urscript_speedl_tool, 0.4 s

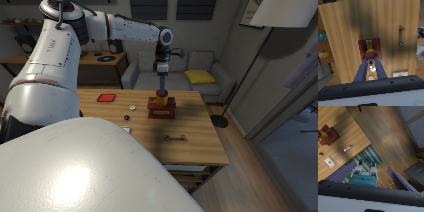R 247 73 92, 0 100 0, 68 0 -73, 128. L 17 334 500, 0 100 0, -2 0 -100, 27. Base. Head 47 42. Camera 508, 0 67 74, 100 0 0

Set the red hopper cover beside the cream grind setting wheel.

speedl(in_tool([0.000, 0.000, 0.000, 0.00, 0.00, 0.00]), a=5) # right
rq_move(0) # right
speedl(in_tool([0.000, 0.000, -0.129, 0.00, 0.00, 0.00]), a=5) # left
rq_move(254) # left
set_base([0.000, 0.000, 0.000])
set_head([0.00, 0.00])
